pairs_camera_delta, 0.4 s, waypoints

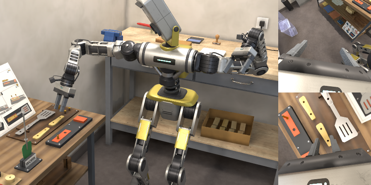R -405 79 1933, -30 95 8, -75 -29 59, 34. L 437 -101 1762, -54 82 -20, -43 -7 90, 110. Base. Camera 960, 3 -91 -41

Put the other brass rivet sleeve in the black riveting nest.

R: position x=-21 y=-42 z=+121 rotation rx=+0.8 ry=+7.3 rz=+2.2 | L: position x=+0 y=+0 z=+0 | base forward=+0 left=+0 turn_left=+0.0
